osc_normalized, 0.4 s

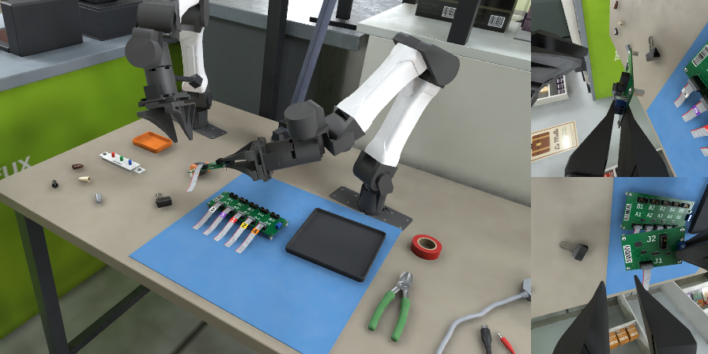R 356 -38 161, 12 43 -90, -43 84 34, 34. L 326 70 132, 61 -73 -32, 3 42 -91, 11. Camera 958 631 622, -69 -50 -52, -63 77 9

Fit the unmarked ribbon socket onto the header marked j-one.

[-0.253, -0.371, 0.030, -0.007, -0.001, -0.001, 0.09, -0.133, 0.520, -0.113, 0.091, 0.116, -0.122, 0.99]
